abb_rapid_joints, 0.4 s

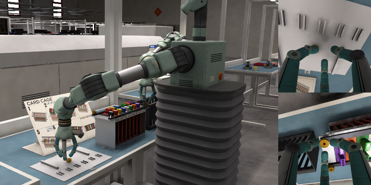R joints 105 31 -122 121 -111 75 -162, 410 -137 221, 0 0 -100, 68 73 0, 29, tips 0 -23 146, 19 11 146, -20 12 147. L joints 62 60 -90 78 -121 75 131, 469 464 48, 0 0 -100, -66 75 0, 34, tips 0 25 147, 21 -12 147, -22 -13 147. Torso joints 451. Base. Camera -562 1376 627, 55 -81 -20, -83 -56 2
T_ROB_R: MoveAbsJ [105.4,31.2,-121.5,120.9,-111.5,74.8,-161.9], vmax, fine, tool0;
T_ROB_R: g_MoveTo 29.4;
T_ROB_R: Set_thumb [0.0,-22.7,146.2];
T_ROB_R: Set_index [19.4,10.8,146.0];
T_ROB_R: Set_middle [-19.9,11.8,146.7];
T_ROB_L: MoveAbsJ [61.8,60.3,-89.5,78.4,-121.0,75.0,131.0], vmax, fine, tool0;
T_ROB_L: g_MoveTo 33.8;
T_ROB_L: Set_thumb [0.0,25.1,146.8];
T_ROB_L: Set_index [21.0,-12.4,146.6];
T_ROB_L: Set_middle [-21.7,-12.8,146.9];
Set_torso [450.9];
Set_base [0.0,0.0,0.0];

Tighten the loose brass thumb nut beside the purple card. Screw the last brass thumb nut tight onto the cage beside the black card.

T_ROB_R: MoveAbsJ [103.5,30.8,-122.2,120.6,-113.4,73.5,-160.9], vmax, fine, tool0;
T_ROB_R: g_MoveTo 29.5;
T_ROB_R: Set_thumb [0.0,-22.8,146.2];
T_ROB_R: Set_index [19.6,11.1,146.1];
T_ROB_R: Set_middle [-20.0,11.8,146.7];
T_ROB_L: MoveAbsJ [62.2,57.7,-89.6,79.5,-122.9,76.3,134.5], vmax, fine, tool0;
T_ROB_L: g_MoveTo 33.5;
T_ROB_L: Set_index [21.4,-12.5,146.7];
T_ROB_L: Set_middle [-21.6,-12.7,146.9];
Set_torso [451.7];
Set_base [-0.2,-0.2,0.0];
